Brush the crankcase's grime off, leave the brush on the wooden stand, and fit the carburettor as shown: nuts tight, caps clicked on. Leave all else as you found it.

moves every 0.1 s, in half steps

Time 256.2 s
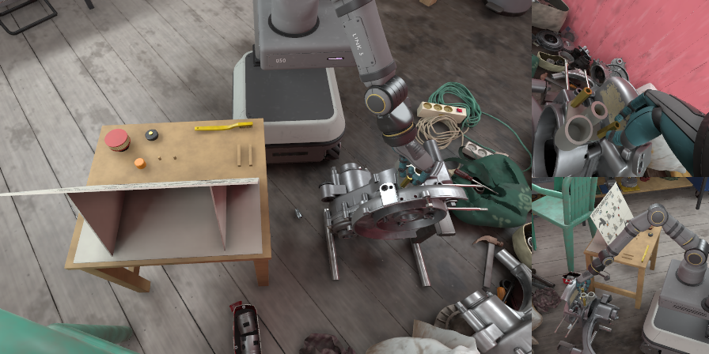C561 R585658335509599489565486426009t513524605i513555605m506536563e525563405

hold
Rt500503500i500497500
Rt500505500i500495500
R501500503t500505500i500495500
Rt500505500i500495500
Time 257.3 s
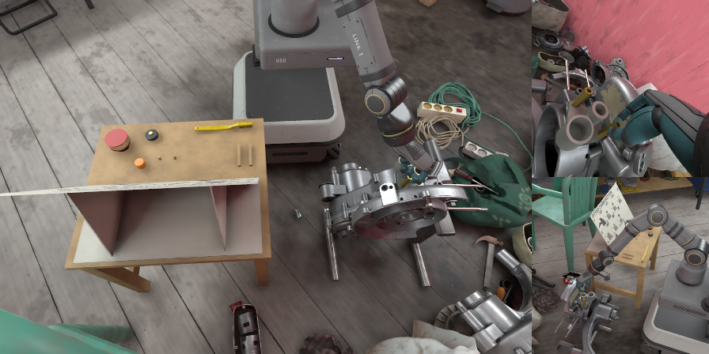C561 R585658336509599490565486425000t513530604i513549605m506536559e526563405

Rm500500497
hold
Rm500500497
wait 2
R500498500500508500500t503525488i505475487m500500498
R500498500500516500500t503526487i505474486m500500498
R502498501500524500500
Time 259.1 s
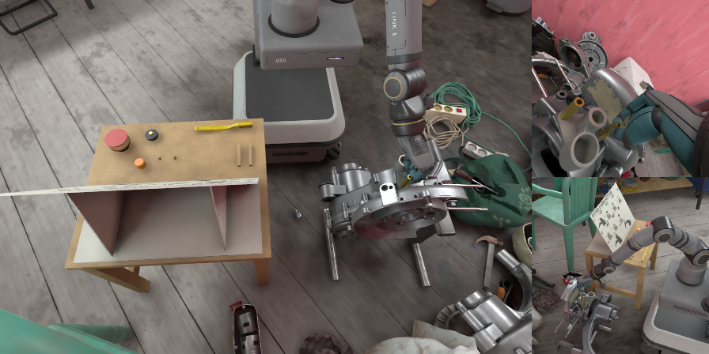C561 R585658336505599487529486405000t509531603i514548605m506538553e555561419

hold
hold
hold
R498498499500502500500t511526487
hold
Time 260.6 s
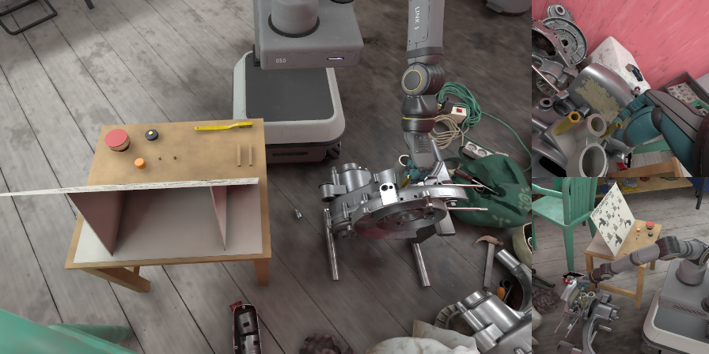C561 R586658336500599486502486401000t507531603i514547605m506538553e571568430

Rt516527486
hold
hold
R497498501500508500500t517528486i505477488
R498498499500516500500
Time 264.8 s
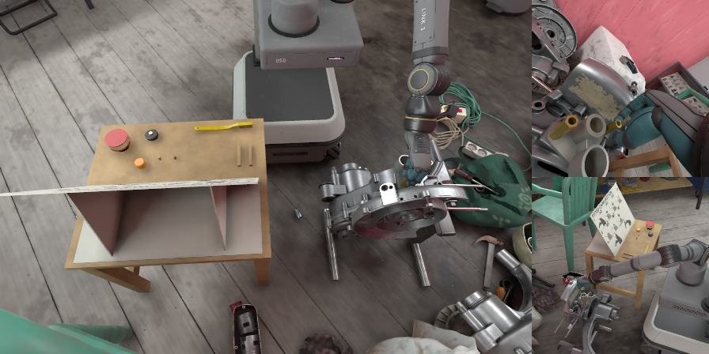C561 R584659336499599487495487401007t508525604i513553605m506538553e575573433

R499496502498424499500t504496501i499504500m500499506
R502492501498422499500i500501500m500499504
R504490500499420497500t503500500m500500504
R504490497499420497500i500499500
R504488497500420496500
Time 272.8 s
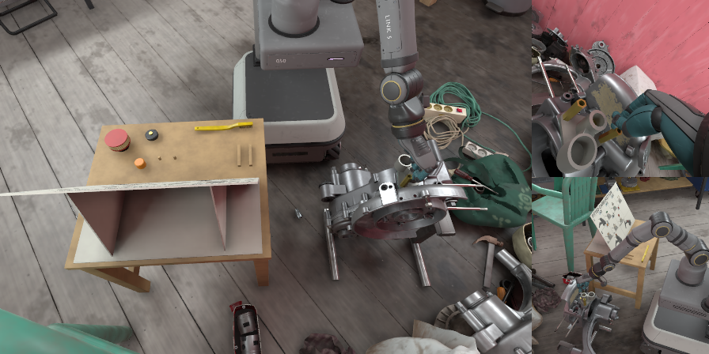C561 R587657335506599487542486410000t523550596i515540603m505538553e547559415

R497468501t491491505i501495498
R498470499t489488506i499499500m500500499
R501478498t488487506i496506503m500500501
Rt489485506i497509504m500498510
Rt491489505i498505503
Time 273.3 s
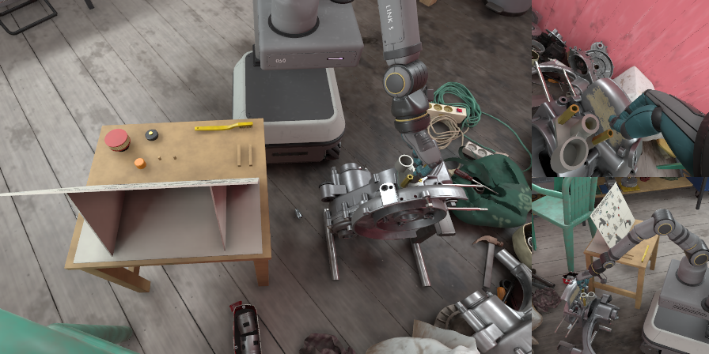C561 R586652335506599488542486410000t523543600i515540604m505537554e546557417

hold
Rt493495502
Rt496500500
Rt498502500
hold
Rt499494500i498507500
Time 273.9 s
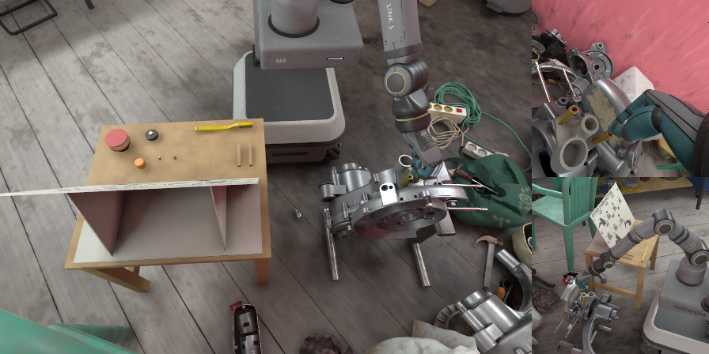C561 R587652335506599488542486410000t515534604i514545606m505536562e546557417

Rt499490500i497510500
Ri498509500
hold
hold
Rt499499500
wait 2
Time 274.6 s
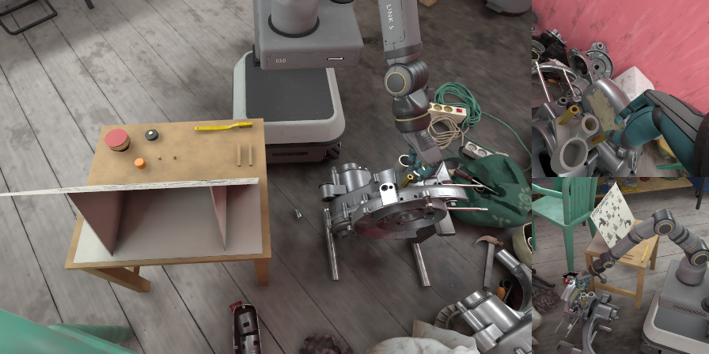C561 R587652335506599488542486410008t513524604i513554606m505536562e546557417

hold
hold
R498500499
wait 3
R497502501498506499500
R493504501496514498500
R492508503495518497500
R490510502495520497500
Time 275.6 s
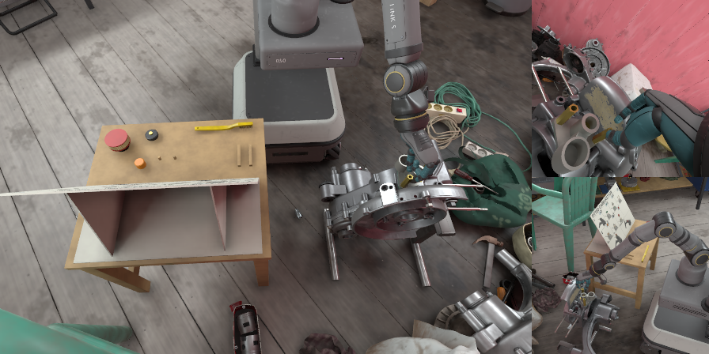C561 R586653336506599486536485408008t513524604i513554606m505536562e549557418

R493520501
R496530500
R496526498
R498518499498502499500
hold
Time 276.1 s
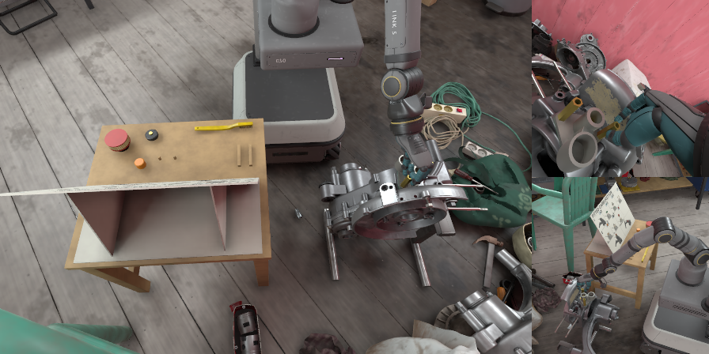C561 R585658336506599484531483407008t513524604i513554606m505536562e555560419

hold
hold
hold
Rt500504500i500493500
hold
Rt500504500i500492499
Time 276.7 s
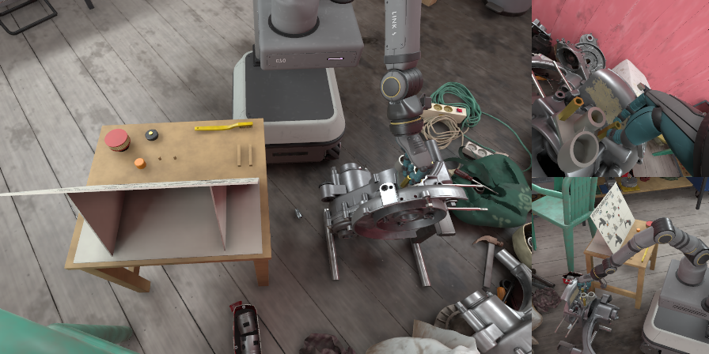C561 R585658336506598483531482407004t513527604i513550607m505536562e555561420

Rt500504500i500495499
Rt500504499i501491498
Rt501512496i503483494m500500498
Rt502520492i505475489m500500497
Rt502521491i505474487
Rm500500497
R499498502m500500497
hold
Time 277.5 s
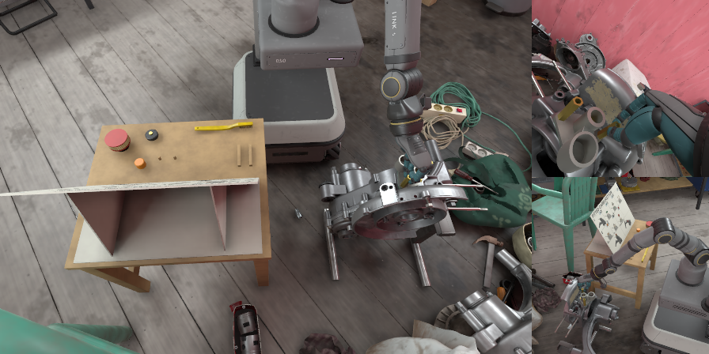C561 R585658335506598483531482406000t514529604i513547606m505536557e555561420

Rm500500497
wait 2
R499500502502522501500t502524489i506471484m500500498
R499502502502546501500t502525488i506470483m500501498
R501500503501566503500
R504498502499574502500
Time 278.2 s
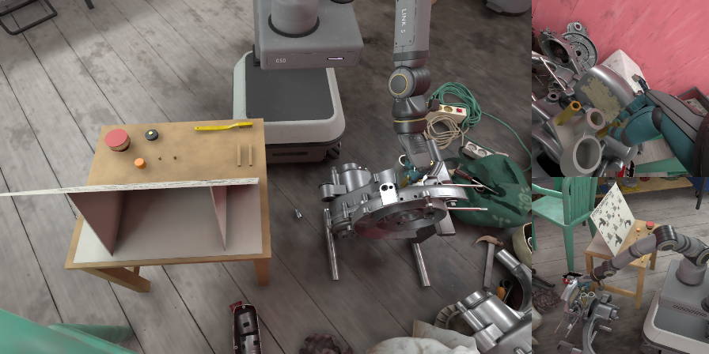C561 R585658336502599484513484402000t513530603i514548606m505537553e565564426

R506496501497576501500i506469482m500501499
R507494499496574500500
R506494501496554500500
hold
R502496501497514501500t509525488i505471483
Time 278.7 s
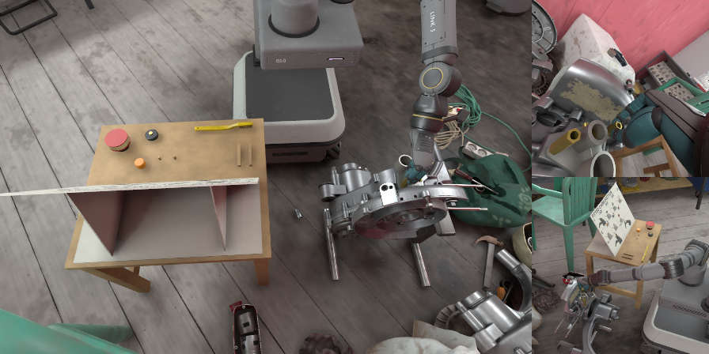C561 R585658335495599484473483405000t508530603i514547606m505538553e582583439

R501496503
hold
Rt511525488
R500496500500504500500
R500496500500516500500
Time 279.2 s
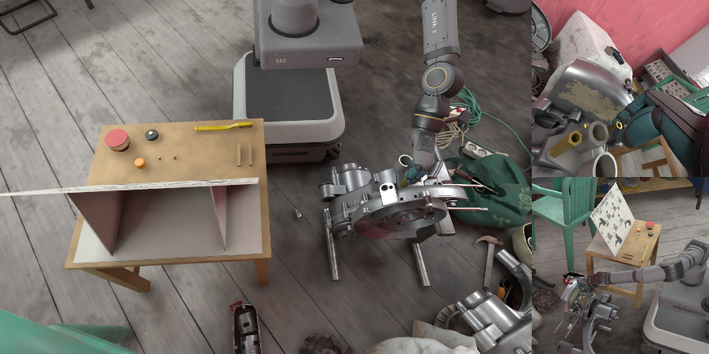C561 R585658335495598484470483406000t508530603i514547606m505538553e583584439

R502496501500528500500
R503496499500540500500t513525488
R503496499500544500500
R502496501498534499500
hold
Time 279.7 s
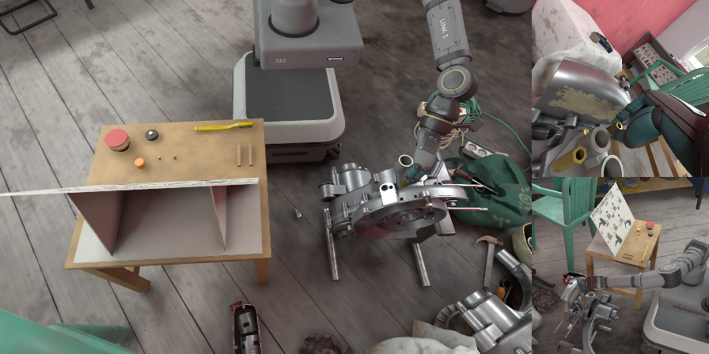C561 R585658335491599485450483415000t506530603i515546606m505538553e584592439

Rt516526488i505472484
R502496501500504500500
Rt517526487
hold
hold
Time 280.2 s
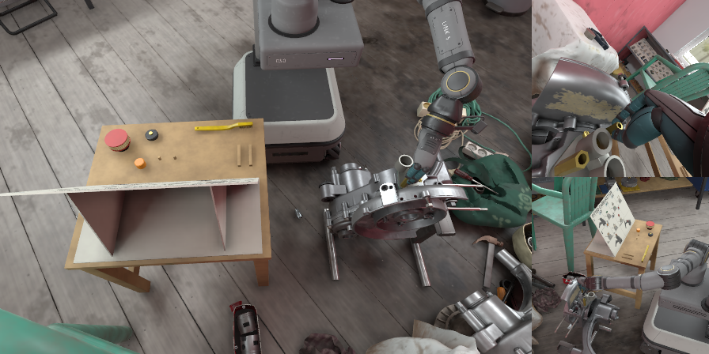C561 R585658335491598485447483417000t506530603i515546606m505538553e584593438

R502496501500514500500t519526486
R502496501500526500500
R502496501500526500500
hold
hold
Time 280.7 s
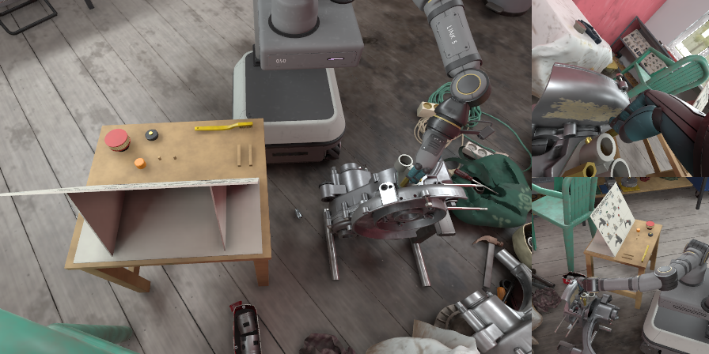C561 R586658334489598486438482424000t525545596i515539603m505538553e584596436

Rt495514494i505475485
Rt491505499
hold
R497494507t492501500i504481489
R497478505t491496503i503487493
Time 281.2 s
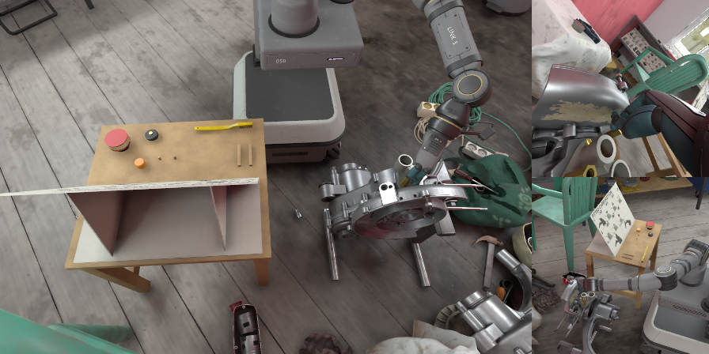C561 R586658334489598486437482424000t524549596i515538603m505538553e584596435

R494460504501498498500t491492505i502491496
R483448516495494491500t490487506i501497499m500500498
R467446533491490482500t490484507i499503500m500499500
R459452545487484476500m500499502
R454458551487484476500t491488505i498504501m500499504
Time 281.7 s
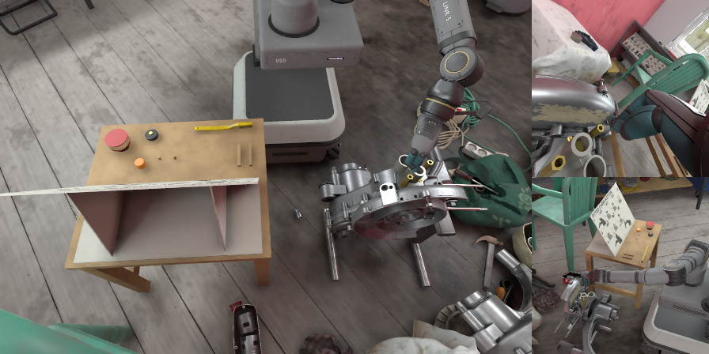C561 R582649339499598481440484421000t523542600i515537602m505537553e584587443

R457466548488484479500t491490505i498506503m500499510
R463474540490488484500i497506503
R475484528494492490500t491492504i497506502
R486492515496496494500t492494502
Rt493494502i497504501
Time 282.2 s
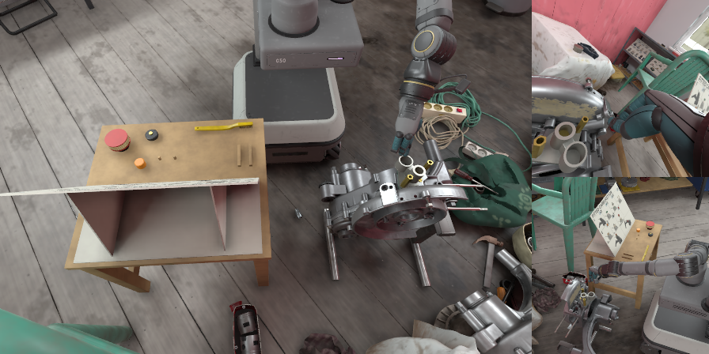C561 R577645345509597476445485418000t522541601i514540604m505536562e581574451

R497498501
Ri497504501
hold
Rt495493502
Rt497487503i496511502m500500505
Rt495469505i497528503m499506522
Rt496463503i500537500m499527538
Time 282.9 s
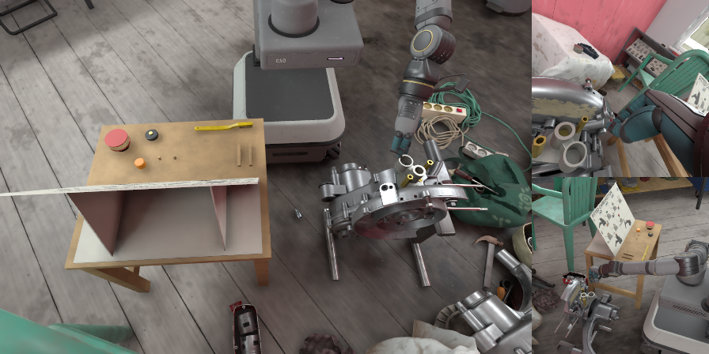C561 R577645345510597476445485418003t520529604i512553607m505536569e581574452

Rt496461499i501533498m499547536
Ri504525496m501543521
Rt498485498i503514497
Rt498493498m501511500
Ri502503499m501508499
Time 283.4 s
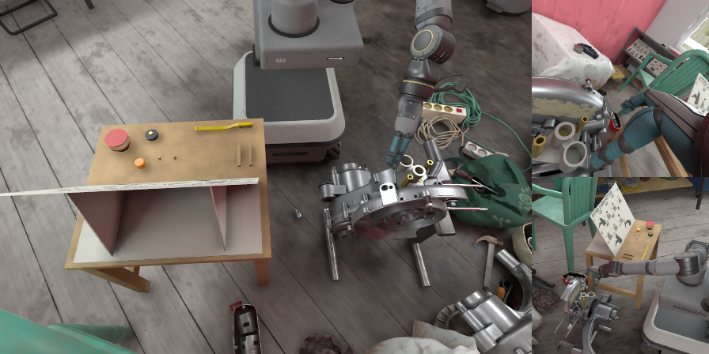C561 R577645345510597476445485418080t515490603i516589604m505584606e581574452

Ri502501500
R491500500t499505501i502497501m500495500
R466502502498506499500t499510501i501491502m500487500
R434502504496510498500t499515501i501489501
R399504507497516496500t499513500i501488500m500488500
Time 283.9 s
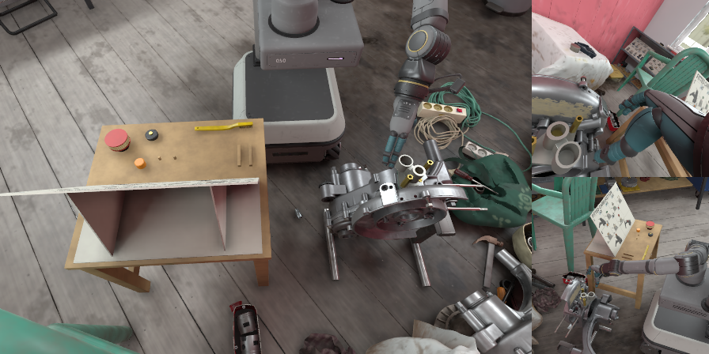C561 R573645345510596475443485419069t513498604i518582606m505578605e580573451

R374504509497520496500t500513500i501490500m500488500
R358506510496524498500t500513500i501489500m500488500
R352506509496526500500t500506500i501488500m500495500
R349508510495526502500t499504500m500495500
R349506510495526502500t499503500
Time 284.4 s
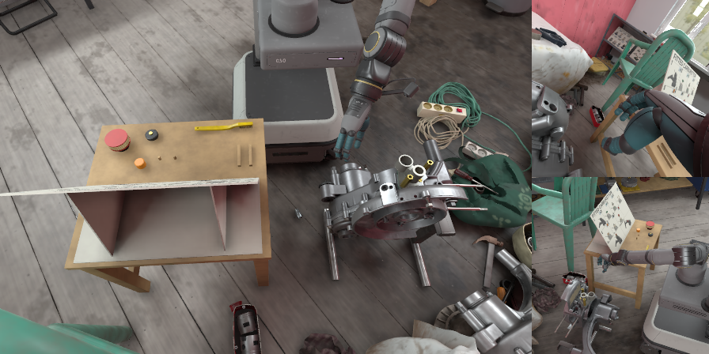C561 R547646347507595471431483429039t513513604i520565605m505565605e576567446

R349506510496526505500t500506500m500496500
R351506511497526505500t500499500m500499500
R351506511497526505500t500503500i500497500m500498500
R351508511497526505500t500500501i500499500m500501500
R352506509497526505500t500501500
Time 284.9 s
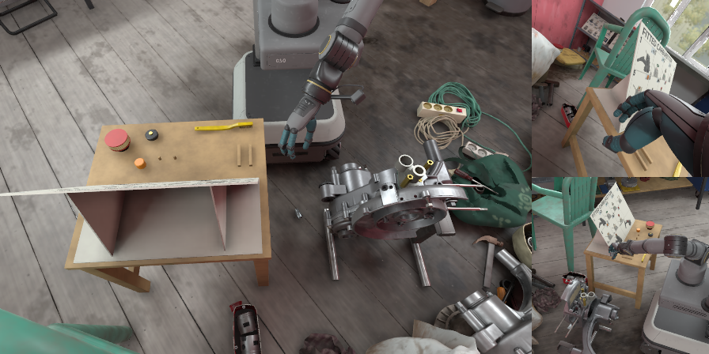C561 R517647348499595468421480443033t513516604i520561605m505561605e570563435

R352506509500526504500i500501500
R350506508500526504500
R349506510500526504500
R349506510500526504500
R349506510503526504500
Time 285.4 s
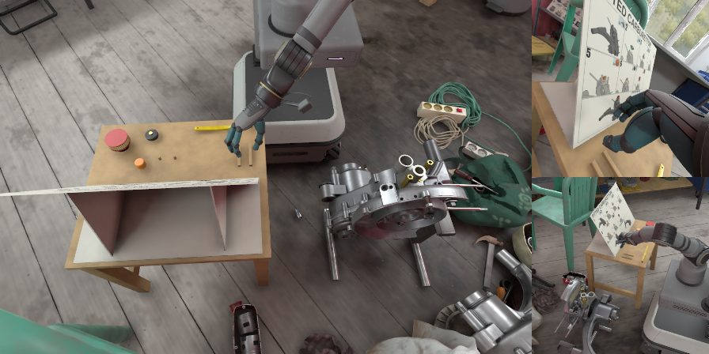C561 R488649350491595469413477457034t513516604i520562605m505563605e558562421

R350506508504526502500
R350506508505526498500
R350506508508524497500
R349504510512524494500
R347504509515524492500
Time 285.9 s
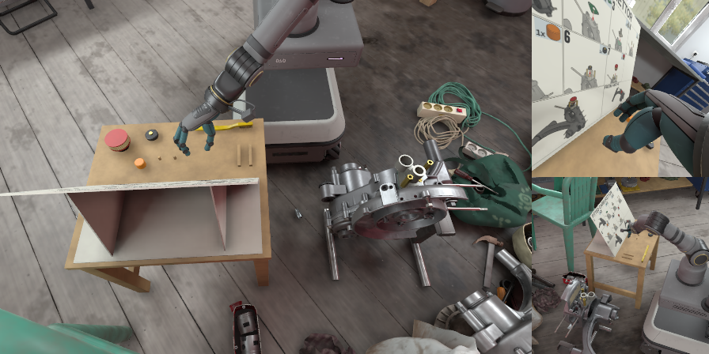C561 R459650352487596475406480472034t513516604i520562605m505563605e540563408

R348504507519526487500
R346504507524526483500
R351510506527524480500
R364528506527522480500
R386550506524518483500
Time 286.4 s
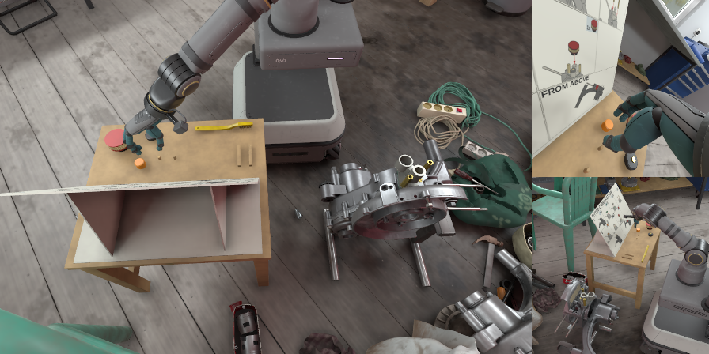C561 R430652353495600493401494486034t513516604i520562605m505563605e516571400

R425564504515512487500
R456564504508506493500
R482546500
hold
hold
